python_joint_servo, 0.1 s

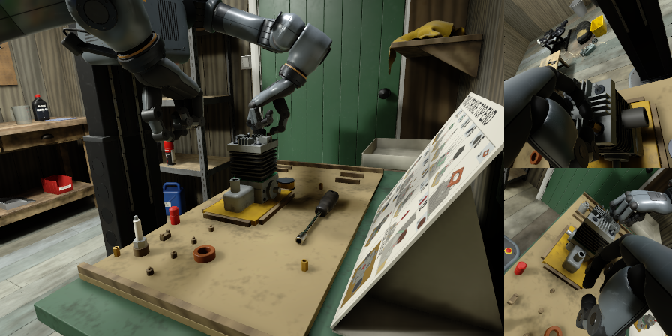R joints 11 62 -12 109 98 -83 -67, 464 -292 214, 0 0 -100, -5 100 0, 0, tips 17 34 107, 25 58 109, 6 44 75, -13 40 67. L joints 62 30 -67 82 105 -86 -92, 478 -6 177, 0 1 -100, 87 49 1, 0, tips 17 -34 107, 25 -58 109, 6 -44 68, -13 -40 60. Torso joints 800. Base. Camera 849 -650 301, -53 81 -26, 84 54 -5
right.servo_j([0.188, 1.074, -0.212, 1.896, 1.703, -1.454, -1.168])
right.gripper.move(0.000)
right.move_thumb(0.017, 0.034, 0.107)
right.move_index(0.025, 0.058, 0.109)
right.move_middle(0.006, 0.044, 0.075)
right.move_ring(-0.013, 0.040, 0.067)
left.servo_j([1.081, 0.519, -1.162, 1.435, 1.834, -1.505, -1.599])
left.gripper.move(0.000)
left.move_thumb(0.017, -0.034, 0.107)
left.move_index(0.025, -0.058, 0.109)
left.move_middle(0.006, -0.044, 0.068)
left.move_ring(-0.013, -0.040, 0.060)
torso.move(0.800)
base.move(0.000, 0.000, 0.000)

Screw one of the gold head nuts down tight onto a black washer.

right.servo_j([0.186, 1.075, -0.209, 1.895, 1.705, -1.454, -1.172])
right.move_index(0.025, 0.058, 0.108)
left.servo_j([0.988, 0.683, -1.143, 1.654, 1.751, -1.192, -1.135])
left.gripper.move(0.001)
left.move_index(0.025, -0.059, 0.109)
